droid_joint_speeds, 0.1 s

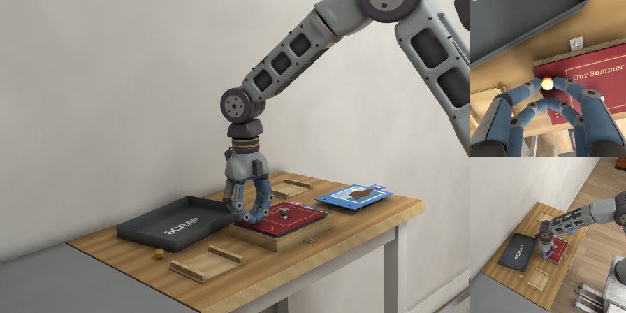R joints -17 27 102 0 51 121, 815 162 56, 0 0 -100, -23 -97 0, 15, tips 18 -16 147, 18 16 147, -18 6 143, -18 -5 143. Torso joints 374. Base. Camera -68 998 492, 72 -65 -24, -68 -73 -6

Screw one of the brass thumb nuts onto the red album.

[-0.05, 0.06, -0.10, 0.00, 0.03, 2.27, 1.00, 0.000, 0.000, 0.000, 0.000, 0.000, 0.000, 0.000, 0.011, 0.003, 0.000, -0.010, 0.010, 0.000, 0.000, 0.000, 0.00]
